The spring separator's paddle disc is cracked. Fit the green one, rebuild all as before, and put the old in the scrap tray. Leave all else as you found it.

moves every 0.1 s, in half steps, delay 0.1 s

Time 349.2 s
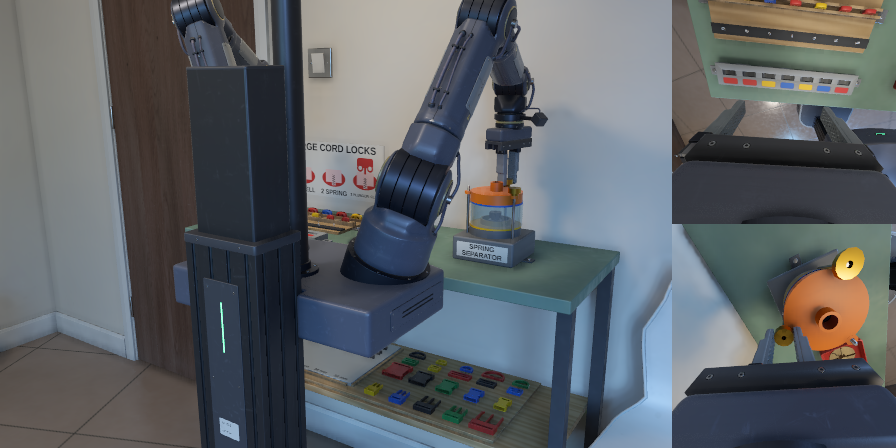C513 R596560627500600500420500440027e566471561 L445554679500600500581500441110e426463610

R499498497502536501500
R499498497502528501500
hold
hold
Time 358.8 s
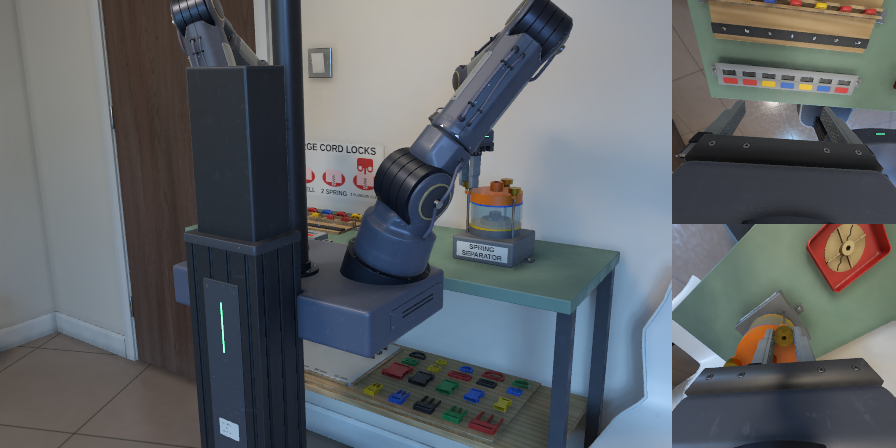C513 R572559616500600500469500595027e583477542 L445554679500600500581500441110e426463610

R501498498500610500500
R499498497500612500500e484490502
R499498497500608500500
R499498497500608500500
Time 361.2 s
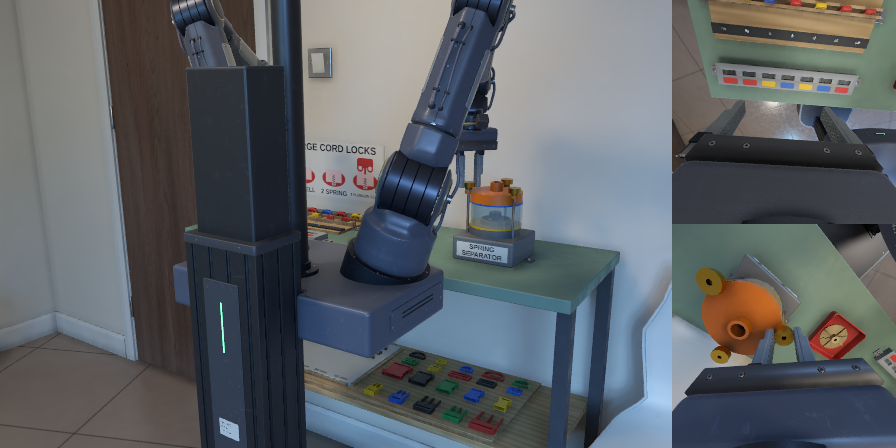C513 R572559616500600500401500486034e561465547 L445554679500600500581500441110e426463610

R501500498500398500500e522506493
R501500496500388500500
R501500496500390500500
R499498497500390500500
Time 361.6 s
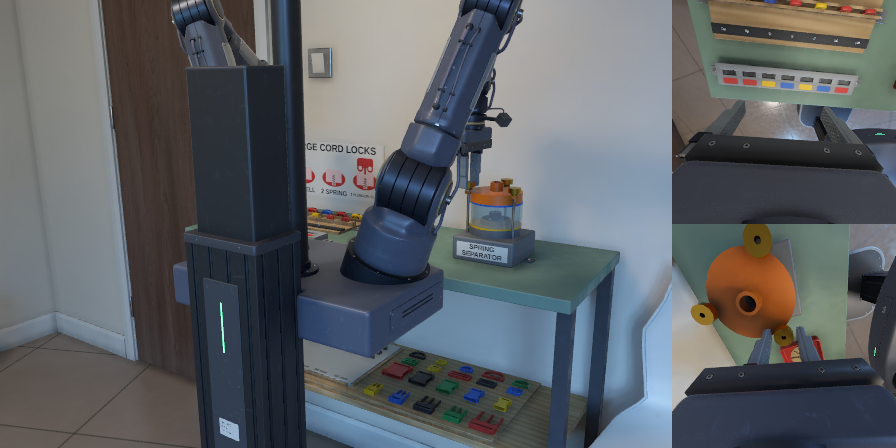C513 R572559616500600500438500421035e564466546 L445554679500600500581500441110e426463610

R499498497500390500500
R501500498500390500500
R499500497500390500500
R499498497500388500500
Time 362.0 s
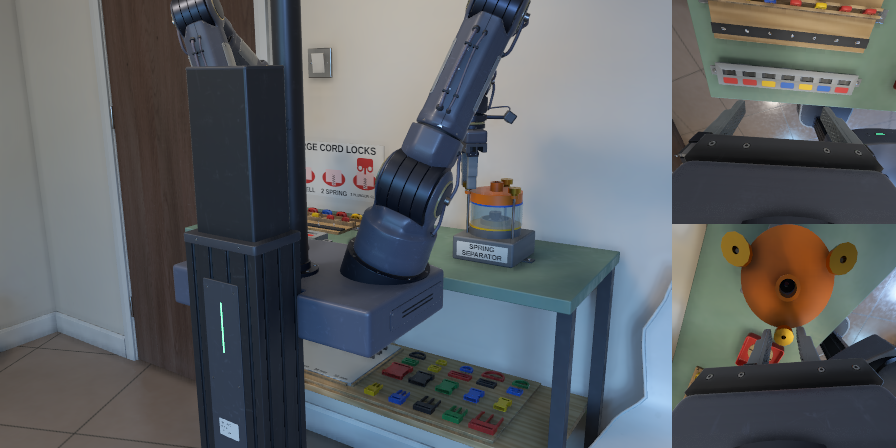C513 R572559616500600500517500401035e567467545 L445554679500600500581500441110e426463610

R501498498500390500500
R500500500500392500500
R499500497500390500500e521512495
R499498497500392500500
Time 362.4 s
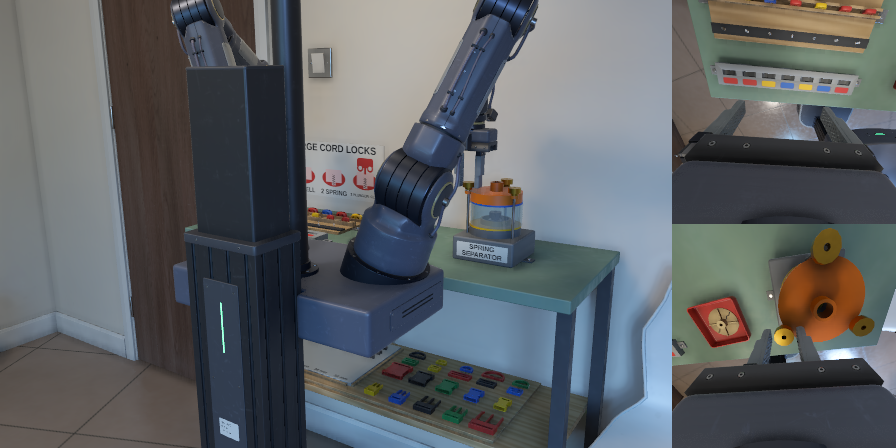C513 R572559616500600500584500446035e570468544 L445554679500600500581500441110e426463610

R501498498500388500500
R500498500500388500500
R499500497500390500500
R499500497500390500500
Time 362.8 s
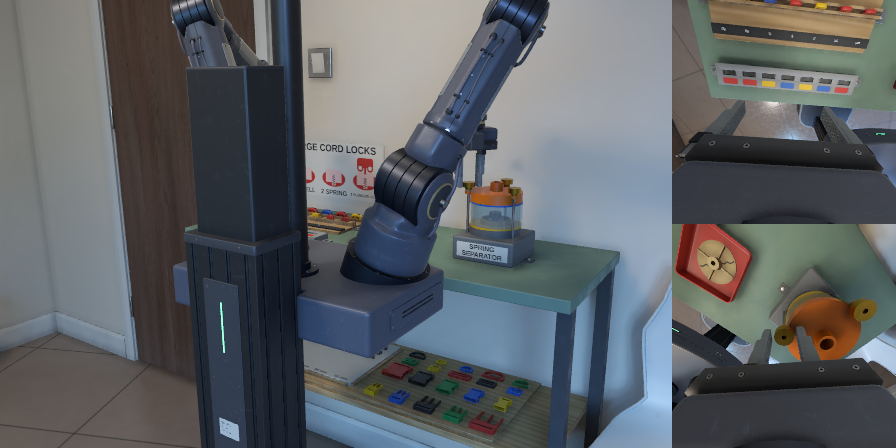C513 R572559616500600500596500527035e574471544 L445554679500600500581500441110e426463610

R499500497500388500500
R501498498500390500500
R501498498502392501500e524516494
R501500498503388499500
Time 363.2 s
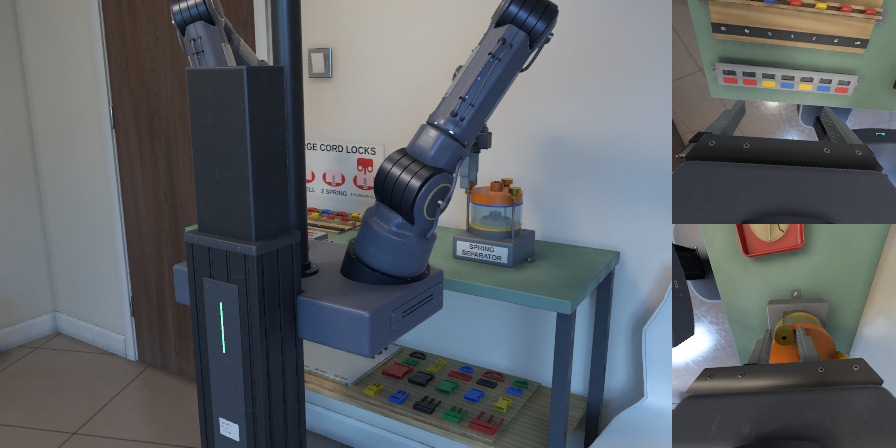C513 R572559616500600500545500589035e578473543 L445554679500600500581500441110e426463610

R499500497501388498500
R499498497500390500488
R499498497500392500500
R499500497500396500500
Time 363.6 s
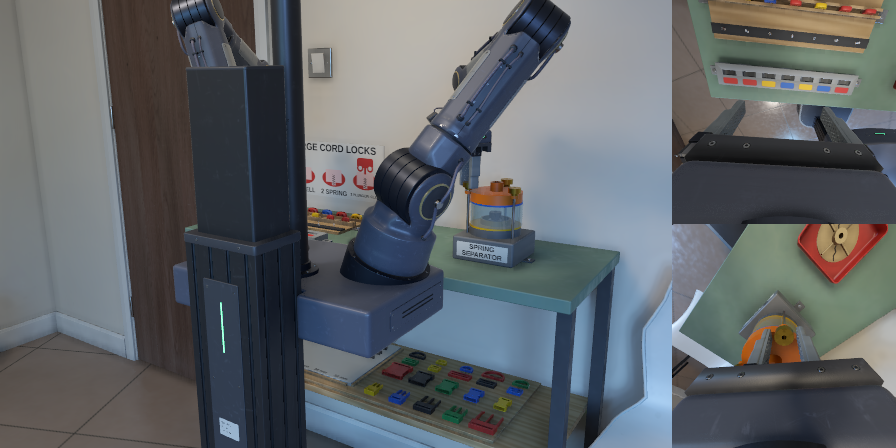C513 R572559616500600500464500593035e582476542 L445554679500600500581500441110e426463610

R499500497500434500500
R501498498500480500500
hold
hold
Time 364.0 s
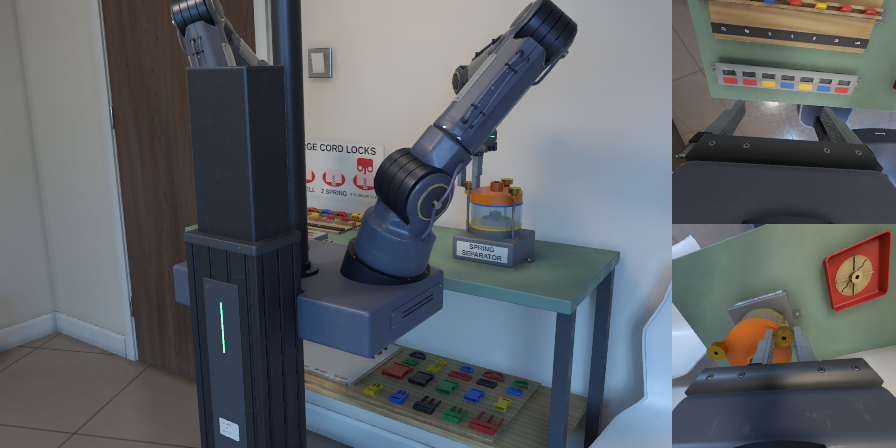C513 R572559616500600500431500572027e585479542 L445554679500600500581500441110e426463610

R501498498500500500494
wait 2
R501498498501546498500e496496500
R501498498500594500500
R501498498500610500500
R501498498500612500500
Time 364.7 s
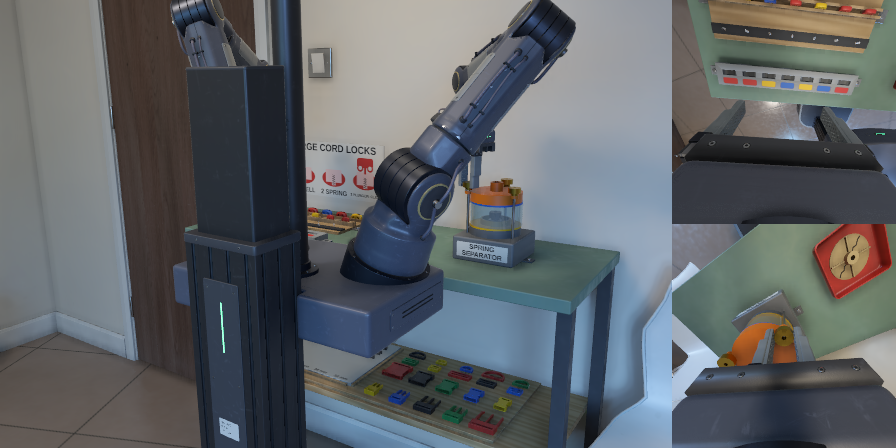C513 R572559616500600500458500591027e584478542 L445554679500600500581500441110e426463610

R501498498500610500500
R501498498500610500500
R499498497500612500500
R500498496500612500500
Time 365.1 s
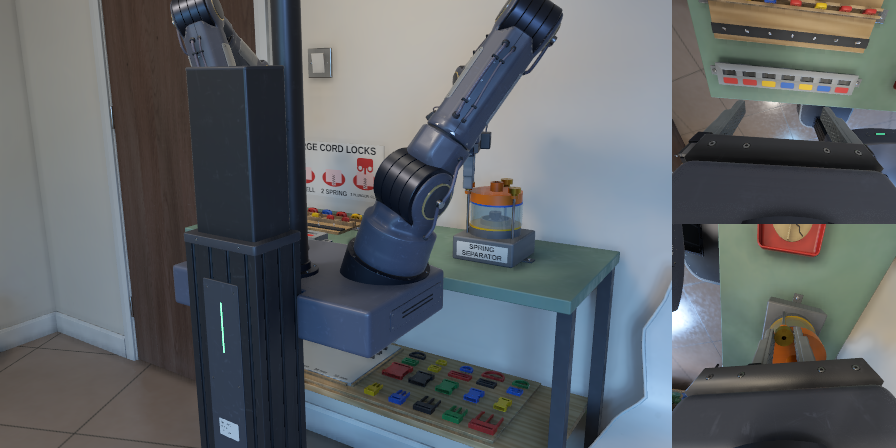C513 R572559616500600501540500592027e579474542 L445554679500600500581500441110e426463610

R500498496500612500500
R500498496498606499500
R500498496498580499500
R500498496499552502500
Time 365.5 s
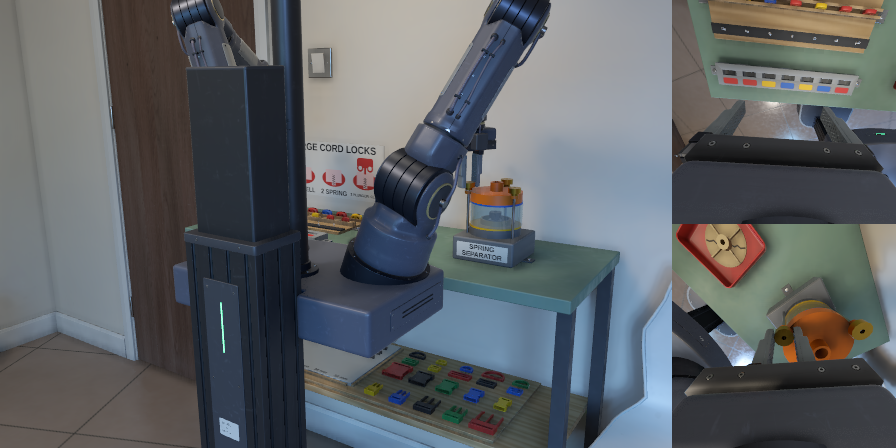C513 R572559616500600501594500533027e574471543 L445554679500600500581500441110e426463610

R500498496500540500500
R500498496500536500500e502500501
R500498496500536500500
R500498496500542500500
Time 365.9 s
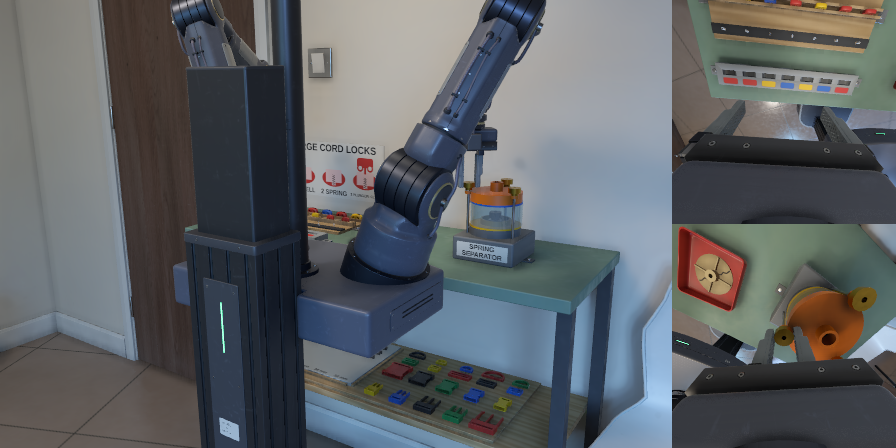C513 R572559616500600501600500499027e573470544 L445554679500600500581500441110e426463610

R500498496499568502500
R500498496499594502500
R499498497500606500500
R497498497500610500500
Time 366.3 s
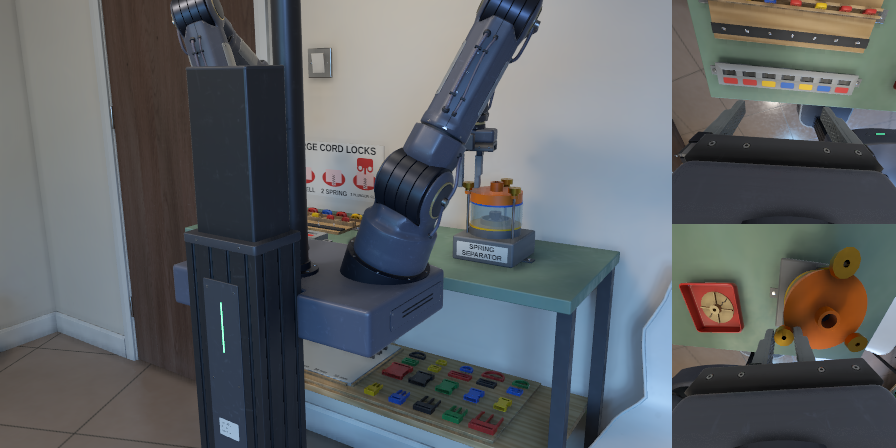C513 R572559616500600500587500450027e571469544 L445554679500600500581500441110e426463610

R497498497499608502500
R497498497499610502500
R497498497500610500500
R497498497500610500500
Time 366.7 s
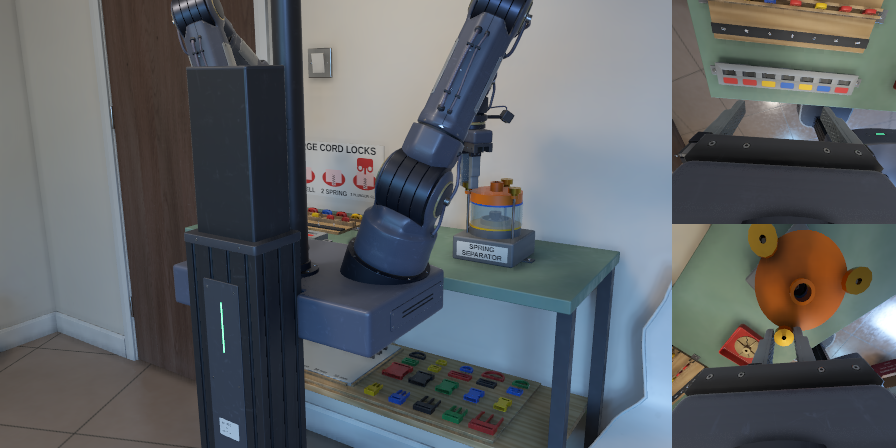C513 R572559616500600500521500402027e567467545 L445554679500600500581500441110e426463610

R497498497500610500500
R497498497500612500500e490498503
R499498497502612501500
R499498497502612501510
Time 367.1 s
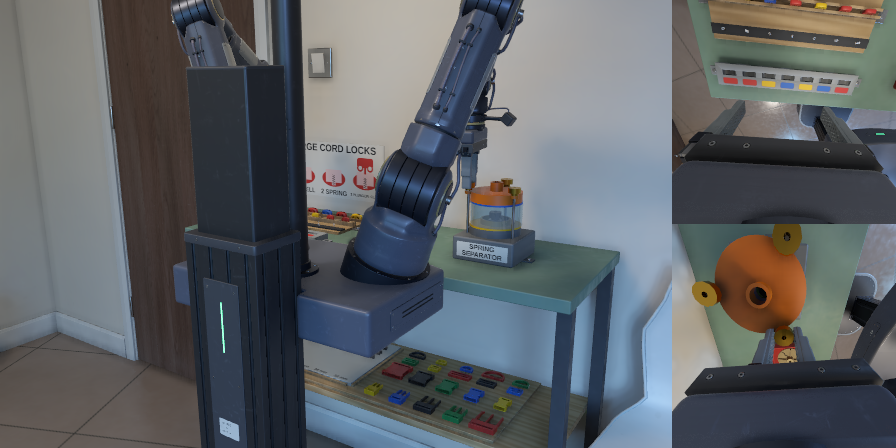C513 R572559616501600500442500419027e564466546 L445554679500600500581500441110e426463610

R498498499500610500508
R498498499500596500500
R498498499502518501500
R498498499502432501500
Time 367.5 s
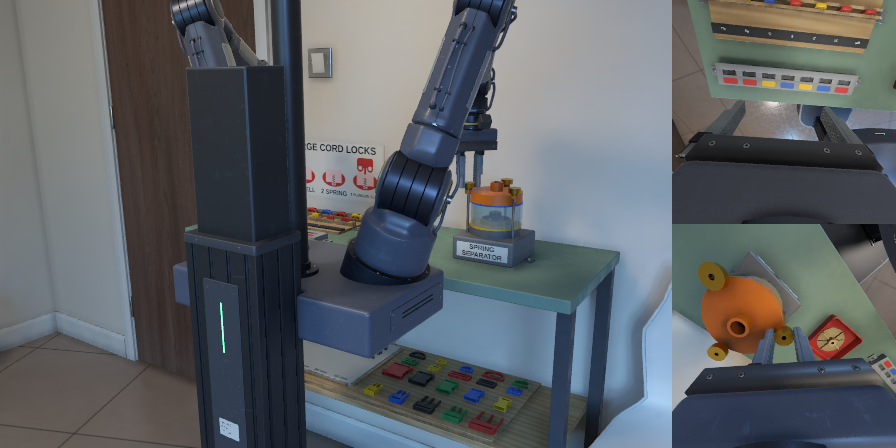C513 R572559616500600500401500486031e561465547 L445554679500600500581500441110e426463610

R501500496500396500500
R501500496500390500500
R499500497500388500500
R499498497501390498500
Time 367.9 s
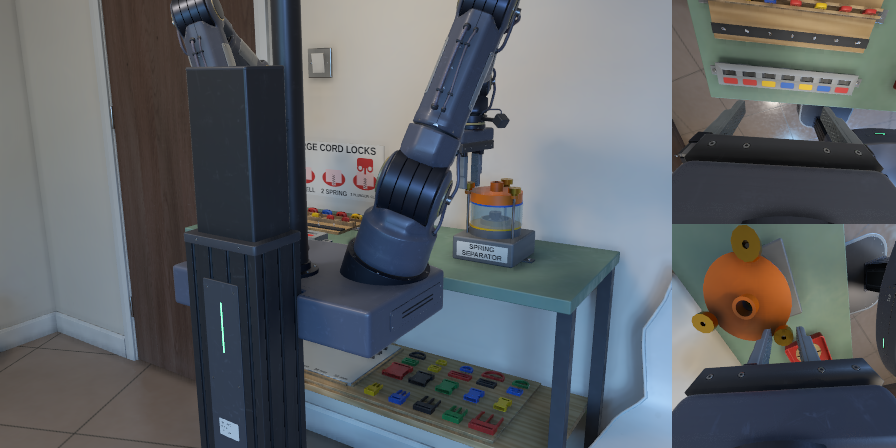C513 R572559616500600500430500428035e564466546 L445554679500600500581500441110e426463610

R501498498501390498500
R501498498500390500500e520508497
R501500498500388500500
R499500497500390500500
